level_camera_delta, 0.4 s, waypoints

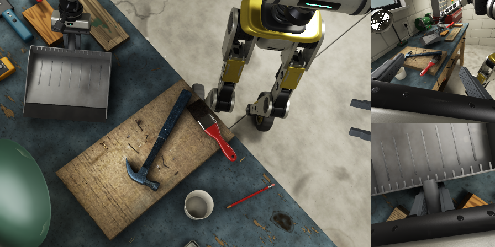R -183 1269 709, -1 91 -42, -100 0 2, 22. L 585 1017 423, -93 21 28, 35 40 85, 110. Camera 1330, 13 93 35, 99 -14 0

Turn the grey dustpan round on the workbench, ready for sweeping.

R481500489499467500479 L500500500
